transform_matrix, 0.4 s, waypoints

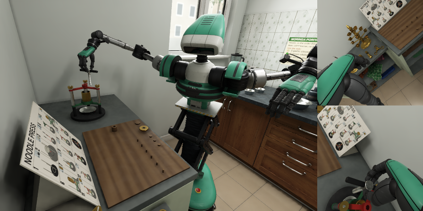R 436 -562 339, 0 0 -100, 99 12 0, 18, tips 15 31 124, 24 63 125, 6 64 125, -10 43 56, -22 42 51. L 322 411 321, 1 0 -100, -87 50 -1, 96, tips 15 12 123, 21 -106 124, 4 -106 125, -13 -107 122, -28 -104 102. Base. Camera 1003 339 539, -77 -51 -39, -57 82 5
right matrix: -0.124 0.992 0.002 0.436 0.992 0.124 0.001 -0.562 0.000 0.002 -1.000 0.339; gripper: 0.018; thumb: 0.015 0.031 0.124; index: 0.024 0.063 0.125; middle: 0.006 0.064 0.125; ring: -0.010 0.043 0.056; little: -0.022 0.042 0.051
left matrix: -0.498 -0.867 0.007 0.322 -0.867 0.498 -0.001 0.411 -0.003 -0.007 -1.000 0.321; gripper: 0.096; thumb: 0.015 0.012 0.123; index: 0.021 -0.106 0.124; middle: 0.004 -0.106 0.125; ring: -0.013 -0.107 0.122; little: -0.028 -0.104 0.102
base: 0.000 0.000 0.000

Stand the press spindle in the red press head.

right matrix: -0.379 0.926 0.001 0.426 0.926 0.379 0.000 -0.640 0.000 0.001 -1.000 0.373; gripper: 0.003; thumb: 0.016 0.050 0.117; index: 0.022 0.053 0.121; middle: 0.005 0.055 0.121
